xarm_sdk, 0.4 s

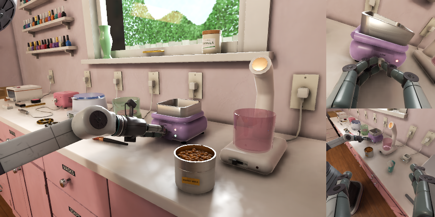R 568 -6 300, -9 82 -56, 99 13 4, 126, tips 0 -75 146, 12 74 147, -12 74 147. L 357 586 44, 77 55 -34, 64 -72 28, 4, tips 0 10 144, 12 -13 147, -12 -9 145. Camera 313 -70 272, 8 97 -23, 100 -9 -3
right.set_servo_cartesian([568.3, -5.6, 300.2, 175.9, -55.6, 101.1])
right.set_gripper_position(850)
right.move_thumb(0.0, -74.9, 145.6)
right.move_index(11.5, 73.6, 146.7)
right.move_middle(-11.5, 73.6, 146.7)
left.set_servo_cartesian([357.1, 585.7, 43.8, 140.5, -64.2, 78.0])
left.set_gripper_position(26)
left.move_thumb(0.0, 9.6, 144.0)
left.move_index(11.5, -13.1, 146.6)
left.move_middle(-11.5, -9.4, 145.5)

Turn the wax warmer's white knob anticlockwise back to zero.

right.set_servo_cartesian([568.3, -5.4, 300.0, 176.0, -55.6, 101.1])
left.set_servo_cartesian([356.0, 586.4, 42.3, 116.4, -39.6, 107.8])
left.set_gripper_position(0)
left.move_thumb(0.0, 2.5, 141.0)
left.move_index(11.5, -4.0, 143.2)
left.move_middle(-11.5, -5.9, 144.1)
